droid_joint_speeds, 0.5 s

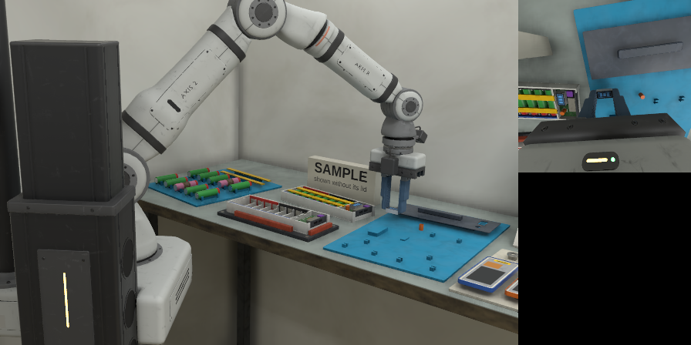R joints 68 37 88 0 55 -33, 278 -553 860, 0 0 -100, -58 -81 0, 29. Torso joints 400. Camera -1035 -352 1257, 97 7 -25, 8 -100 1

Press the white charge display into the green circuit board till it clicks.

[-0.01, -0.39, 0.58, 0.00, -0.20, -1.26, 0.94, 0.000]
